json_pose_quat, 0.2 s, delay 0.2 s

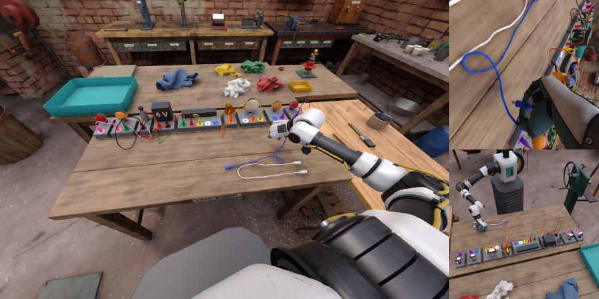R 471 -502 866, 41 -55 -73, 48 81 -34, 2, tips 18 34 106, 20 57 108, 6 45 62, -10 43 56, -22 42 51. Base. Camera 98 -37 1391, 57 -27 -77, -39 -92 3
{"arm": {"position": [0.471, -0.502, 0.866], "rotation": [0.274, 0.191, 0.910, -0.244], "gripper": 0.002, "thumb": [0.018, 0.034, 0.106], "index": [0.020, 0.057, 0.108], "middle": [0.006, 0.045, 0.062], "ring": [-0.010, 0.043, 0.056], "little": [-0.022, 0.042, 0.051]}, "base": [0.000, 0.000, 0.000]}

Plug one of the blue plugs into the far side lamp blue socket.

{"arm": {"position": [0.556, -0.570, 0.876], "rotation": [0.433, 0.186, 0.856, -0.212], "gripper": 0.000, "thumb": [0.018, 0.041, 0.103], "index": [0.020, 0.049, 0.104]}}
